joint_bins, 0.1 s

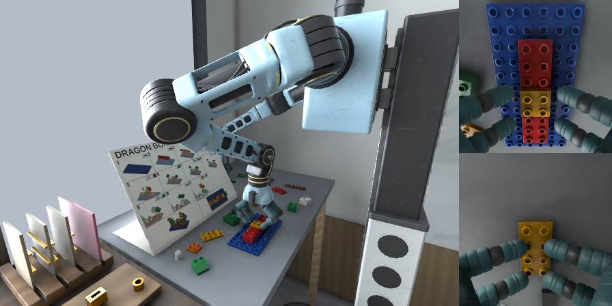R joints 68 14 -105 38 -87 60 -57, 571 -187 2, 0 0 -100, -13 -99 0, 14, tips 19 -15 109, 19 16 109, -19 16 109, -19 -15 109. L joints 68 38 -125 128 -137 67 -73, 223 115 28, 0 -1 -100, -100 -2 0, 38, tips 19 27 112, 19 -27 112, -19 -28 112, -19 27 112. Torso joints 756. Base. Camera -44 688 421, 52 -81 -26, -84 -54 0

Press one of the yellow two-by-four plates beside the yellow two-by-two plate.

133 136 126 145 125 129 140 0 128 128 127 128 128 127 128 128 127 128 128 127 129 133 131 131 131 130 136 88 128 128 128 128 128 128 128 128 128 128 128 128 128 128 128 128
